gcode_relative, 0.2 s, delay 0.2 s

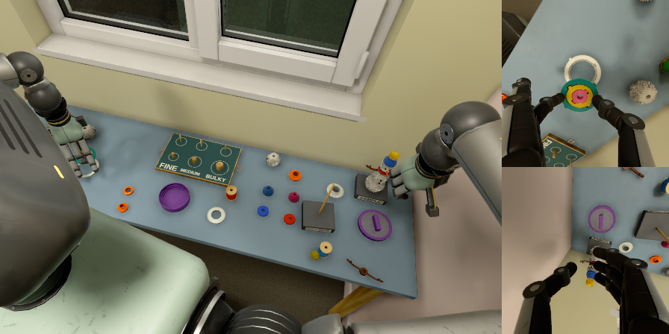R 577 -438 256, 35 -15 -93, -35 89 -28, 25, tips 0 -22 145, 23 20 147, 0 20 147, -23 20 147. L 402 476 87, 5 2 -100, 66 75 5, 41, tips 0 19 145, 23 -86 142, 0 -40 146, -23 -86 142. Camera 50 -213 874, 54 20 -82, 40 -91 5

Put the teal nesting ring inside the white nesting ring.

T1 G91 G1 X0.0 Y0.1 Z0.0 A0.0 B0.0 C0.0 S25.6
T2 G91 G1 X-0.2 Y0.2 Z-3.4 A-0.3 B0.2 C-0.5 S26.6
